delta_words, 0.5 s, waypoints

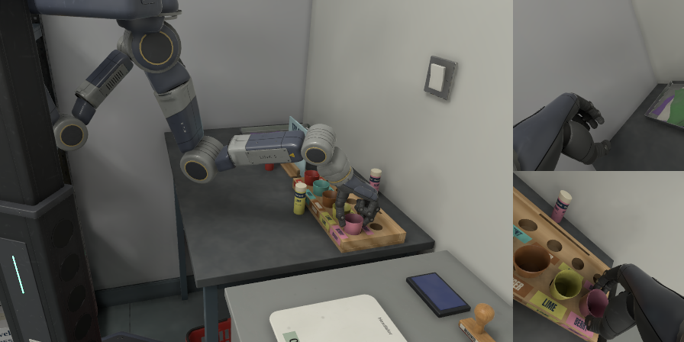R 249 530 831, 2 100 -5, 96 0 27, 38, tips 15 19 124, 24 72 125, 6 72 125, -10 42 56, -22 42 51. L -249 339 1373, 31 89 34, -20 41 -89, 28, tips 15 -25 125, 21 -68 126, 4 -68 125, -12 -69 121, -27 -71 109. Base. Camera 1451, 1 44 90, 100 -3 0

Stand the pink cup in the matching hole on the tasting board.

R down 1 tipaway 0 open 12t500493500i500508500m500508500r500500501l501499501 L down 1 open 1t499501500i500500500m500500500r500500500l500500500 B500500500
